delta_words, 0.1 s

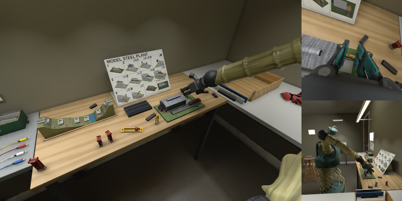R 237 505 754, -33 73 59, 87 0 49, 25. Base. Head -22 38. Camera 573, 0 61 79, 100 0 0

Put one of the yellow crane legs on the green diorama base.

R down 1 tipaway 0 open 17 B500500500
